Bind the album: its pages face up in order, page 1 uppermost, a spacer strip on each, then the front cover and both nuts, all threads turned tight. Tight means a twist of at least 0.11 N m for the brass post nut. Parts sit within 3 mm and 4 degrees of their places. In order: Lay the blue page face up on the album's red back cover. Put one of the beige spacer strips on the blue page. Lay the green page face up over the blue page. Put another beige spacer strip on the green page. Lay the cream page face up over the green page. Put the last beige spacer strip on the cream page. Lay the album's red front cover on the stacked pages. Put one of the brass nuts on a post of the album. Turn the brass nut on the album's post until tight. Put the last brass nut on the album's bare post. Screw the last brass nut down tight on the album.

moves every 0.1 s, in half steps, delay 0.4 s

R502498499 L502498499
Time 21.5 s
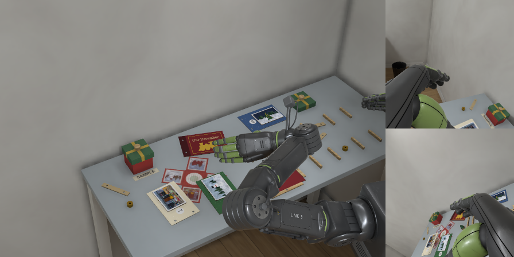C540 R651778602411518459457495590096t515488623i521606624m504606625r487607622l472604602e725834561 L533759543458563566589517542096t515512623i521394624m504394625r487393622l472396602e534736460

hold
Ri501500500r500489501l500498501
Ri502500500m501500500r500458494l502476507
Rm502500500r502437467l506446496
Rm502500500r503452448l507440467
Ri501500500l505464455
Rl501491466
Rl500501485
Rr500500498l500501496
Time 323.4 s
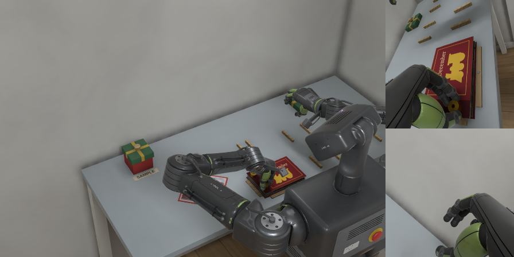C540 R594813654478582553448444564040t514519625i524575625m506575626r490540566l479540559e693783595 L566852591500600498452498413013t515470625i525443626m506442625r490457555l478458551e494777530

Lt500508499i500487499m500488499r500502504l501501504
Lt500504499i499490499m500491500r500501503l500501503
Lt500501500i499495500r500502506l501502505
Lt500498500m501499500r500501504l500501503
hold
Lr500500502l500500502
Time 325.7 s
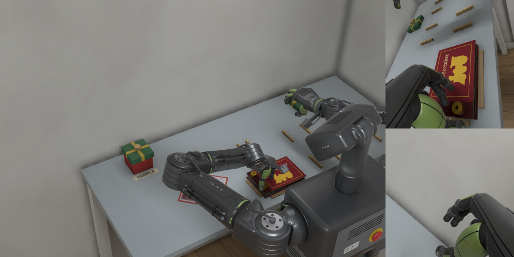C540 R594813654478582553448444564040t514519625i524575625m506575626r490540566l479540559e693783595 L566848591500600498452498413052t515497626i520407627m505453600r490460566l478461559e494775529

Li500497499
hold
Lt500495502i500506501
L499504498502500501500t500488501i500512501
L499510498t500488501i500511500
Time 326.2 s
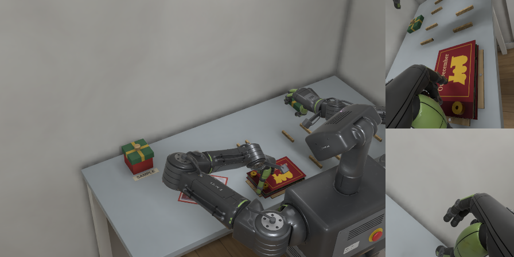C540 R594813654478582553448444564040t514519625i524575625m506575626r490540566l479540559e693783595 L566848591500600498452498413070t515513623i515398625m506457576r490460566l478461559e494775529

L499512496502500499500t500489500i500507499
L499510496504500499500i499509499
L499506496t500495499i500512500
Lt500489500i500512500
Lt500488500i500512500
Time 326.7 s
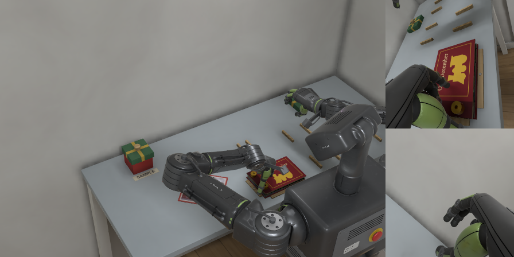C540 R594813654478582553448444564040t514519625i524575625m506575626r490540566l479540559e693783595 L566850591499600499452499413052t515500626i515409626m506456574r490460566l478461559e494777529

Lt500490500i500505500
Lt500491500i500505500
Lt500491500i500504500
Lt500498499i500507499
Lt501488497i502516496m500500497r500500498l500500498
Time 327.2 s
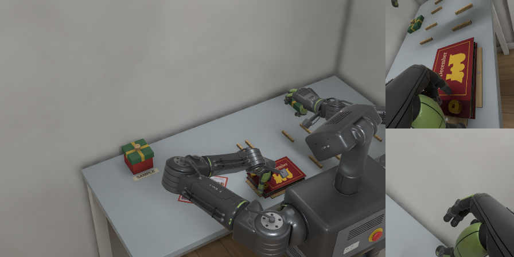C540 R594813654478582553448444564040t514519625i524575625m506575626r490540566l479540559e693783595 L566851591500600500452500412030t515486625i515426625m506456574r490460566l478461559e493778529

Lt500496500i500504500m500501500r500500501l501500500
Li499500501m500500501r500500501
Lt500500501i499494501r500500501l500500501
Lt500497500
Lt500495500i500497500
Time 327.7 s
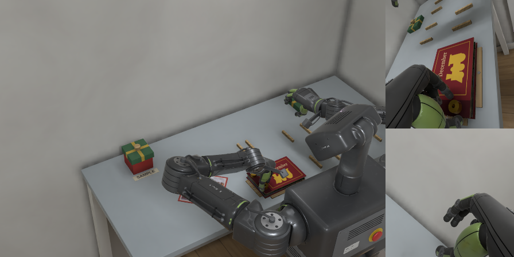C540 R594813654478582553448444564040t514519625i524575625m506575626r490540566l479540559e693783595 L566851591500600501452500412011t515473623i516438624m506456573r490460565l478461558e493778529

Lt500495500
Lt500498500i500501500
Lt500494498i500505499m500500498r500500498l501500499
Lt501490497i501509498m500500497r500500497l501500497
Li501508498m500500497r500500497
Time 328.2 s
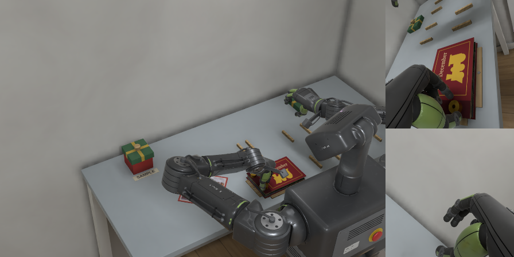C540 R594813654478582553448444564040t514519625i524575625m506575626r490540566l479540559e693783595 L566851591500600500452500412011t515471625i515432625m506456574r490460566l478461559e493778529

Lt501491497i501507498m500500497r500500497l501500497
Lm500500497r500500497
Lm500500497r500500497l500500498
Lm500500497r500500497l500500498
Lm500500497l500500498
Lm500500497r500499497l500499498
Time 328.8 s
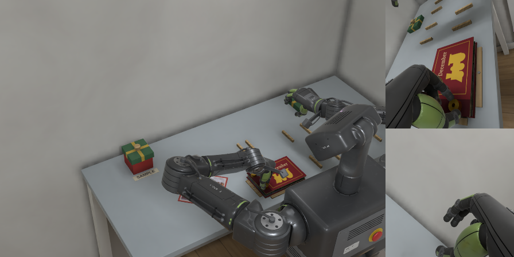C540 R594813654478582553448444564040t514519625i524575625m506575626r490540566l479540559e693783595 L566851591500600500452500412006t516468623i516437624m506456570r490460562l479461556e493778529

hold
Lm500499497l500499499
Lr499499499l500499499
hold
hold
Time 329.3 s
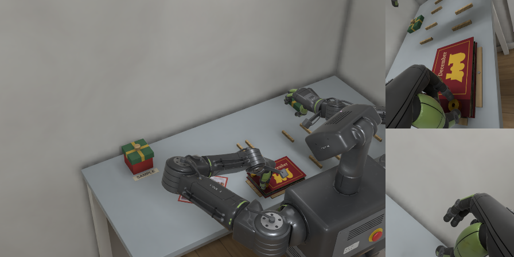C540 R594813654478582553448444564040t514519625i524575625m506575626r490540566l479540559e693783595 L566851591500600500452500412006t516468623i516437624m506456565r491459558l479460553e493778529

Lr500499499l500499499
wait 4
Lt501494498i501505498m500500501r500500501l500500501
Lt500504500i500496500m500500502r500501502
Lt500505500i500495500m500500503r500501503l500501502
Li499496500l501501502
Lt501502500m500500502r500500502
Lm500500502l501500501
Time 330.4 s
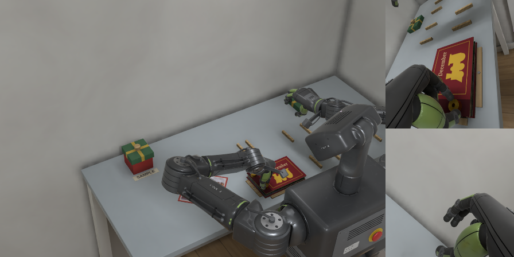C540 R594813654478582553448444564040t514519625i524575625m506575626r490540566l479540559e693783595 L566851591500600500452500412007t516468623i516437624m506455563r490458556l478458551e493778529

Lt502499500i500501500r500500501l500500501
Lt501494499i501506499m500500502r500500501l500500501
Lt500488498i501512498r500500501
Lt500485497i502515497r500500501l500500501
Lt497487497i502512497
Li502512497m500500501r500500501
Lt497487496i503512496
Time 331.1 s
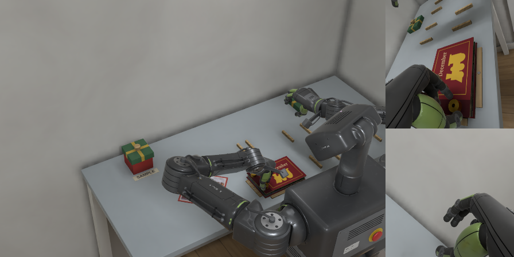C540 R594813654478582553448444564040t514519625i524575625m506575626r490540566l479540559e693783595 L566851591500600501452500413009t517469623i516436623m507455568r490459560l478459554e493778529

L498502499t497487496i503512496
Lt498490497i504508497
Lt498490498i503509497
Lt498489498i503509497
Lt499489498i502510497
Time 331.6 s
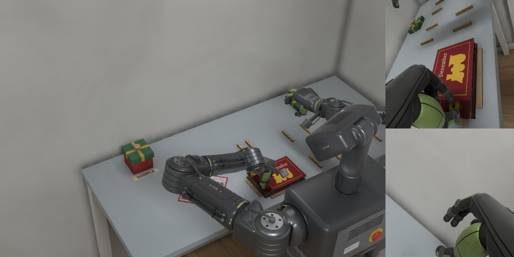C540 R594813654478582553448444564040t514519625i524575625m506575626r490540566l479540559e693783595 L566850591500600501452501412000t513462622i518443623m507455569r490459562l478459555e493778529

Lt500489498
Lt494503501i503497501l501500501
Lt494506501i505494502
Lt494508501i505493502
Lt498510501i500493501
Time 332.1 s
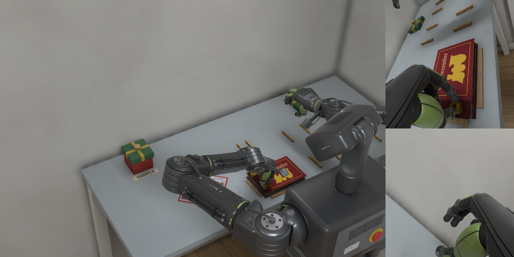C540 R594813653478582553448444564040t514519625i524575625m506575626r490540566l479540559e693783595 L566850591500600501452500412000t507459622i525446623m507455569r490459562l478459555e494778529

Lt506510500i493492499
Lt513508500i488493500
Lt513505500i488496500
Lt509499499i493502499
Lt503491498i498510498
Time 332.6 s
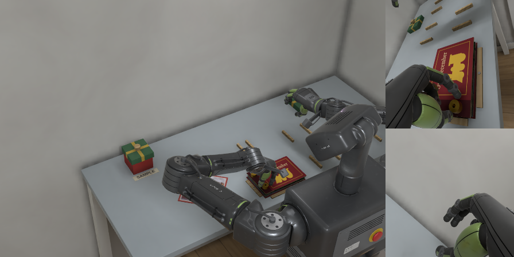C540 R594813654478582553448444564040t514519625i524575625m506575626r490540566l479540559e693783595 L566851591500600500452500412004t502466623i529438625m507455569r490459562l479459556e494778529

Lt501485497i501514497
Lt498486497i502513497
Lt498487497
Lt498487496i503512496
Lt497486496i503512496
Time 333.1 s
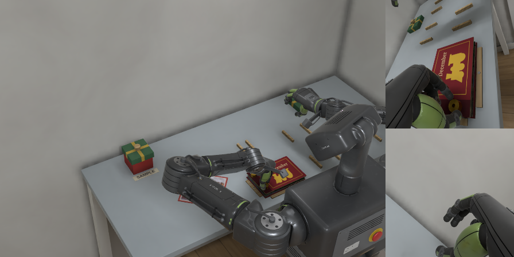C540 R594813654478582553448444564040t514519625i524575625m506575626r490540566l479540559e693783595 L566851591500600500452500412007t517469623i516437623m507455569r490459562l479459556e494778529

Li503512496
Lt498485496i504512496
Lt499484496i503512496
Lt499489498i502510497
Lt501489498
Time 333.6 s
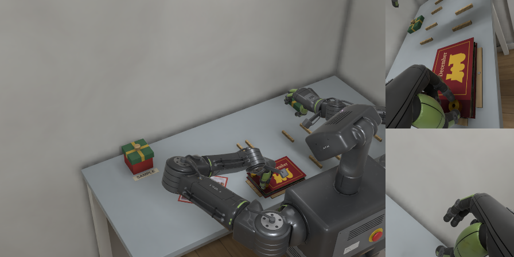C540 R594813654478582553448444564040t514519625i524575625m506575626r490540566l479540559e693783595 L566851591500600501452500412005t513467623i518439624m507455569r490459562l479459556e494778529

Lt496502501i504499501
Lt494505501i505496501
Lt493507501i506494501
Lt496508501i502494500
Lt504509500i496493500
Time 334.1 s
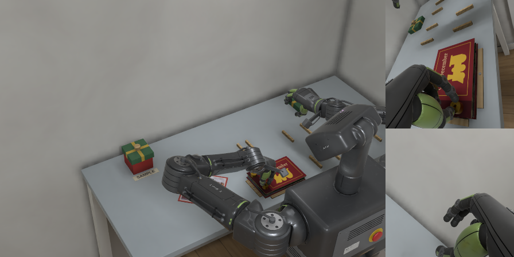C540 R594813654478582553448444564040t514519625i524575625m506575626r490540566l479540559e693783595 L566850591500600501452501412000t507459622i524445623m507455569r490459562l479459556e494778529

Lt511508500i489493500
Lt514506500i487495500
Lt511501500i491500500
Lt506494499i497506499
Lt502487498i501513498
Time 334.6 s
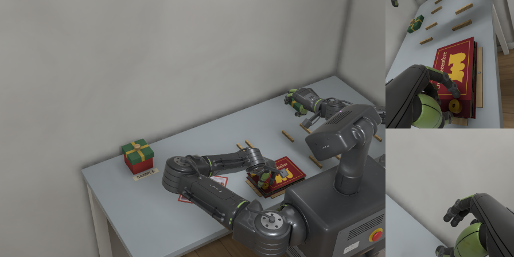C540 R594813654478582553448444564040t514519625i524575625m506575626r490540566l479540559e693783595 L566851591500600500452500412007t504468623i526436624m507455569r490459562l479459556e494778529

Lt501485497i502515497
Lt498487497
Lt497487496i502512496
Lt497487496i503512496
Lt497486496
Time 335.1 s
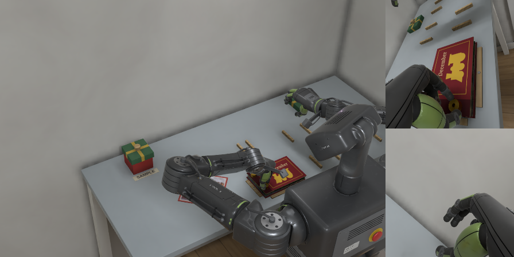C540 R594813654478582553448444564040t514519625i524575625m506575626r490540566l479540559e693783595 L566851591500600500452500412007t517469623i516437624m507455569r490459562l479459556e494778529

Lt498485496i504512496
Lt498484496i503513496
Lt500484497i503513496
Lt501489498i501510497
hold
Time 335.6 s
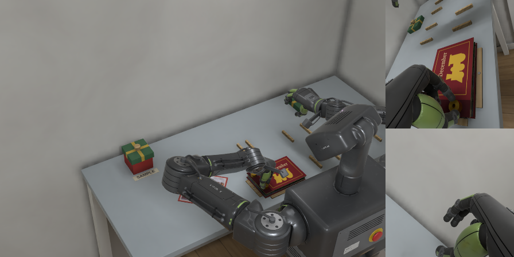C540 R594813654478582553448444564040t514519625i524575625m506575626r490540566l479540559e693783595 L566851591500600501452500412005t512467623i519439624m507455569r490459562l479459556e494778529

Lt495504501i504497501
Lt493506501i506494501
Lt494508501i505493501
Lt499510500i499493500
Lt508509500i491493500
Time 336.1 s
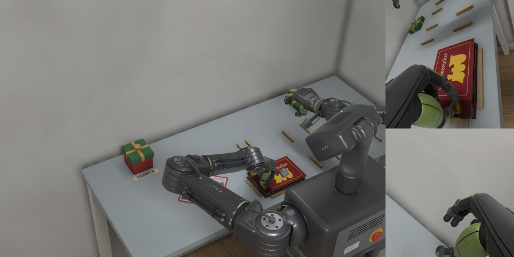C540 R594813654478582553448444564040t514519625i524575625m506575626r490540566l479540559e693783595 L566850591500600501452501413000t507458622i525446623m507455569r490459562l479459556e494778529

Lt514507500i487493500
Lt513503500i489497500
Lt507497499i494503499
Lt503490498i500511498
Lt501486497i502515497
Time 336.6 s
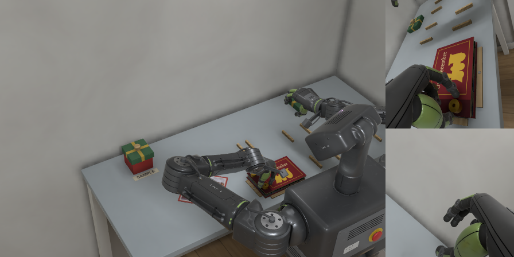C540 R594813654478582553448444564040t514519625i524575625m506575626r490540566l479540559e693783595 L566851591500600500452500412007t505468623i526436624m507455569r490459562l479459556e494778529

Lt498487497i502513497
hold
Lt497487496i502512496
Lt497486496i503512496
Lt497485496i504512496
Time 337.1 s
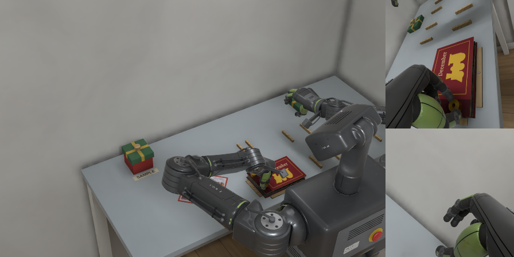C540 R594813654478582553448444564040t514519625i524575625m506575626r490540566l479540559e693783595 L566851591500600501452500412006t516468623i516438624m507455569r490459562l479459556e494778529

Li504509497
Lt499489498i503509497
Lt500489498i502510497
Lt500489498i500510497
Lt495502501i503498501
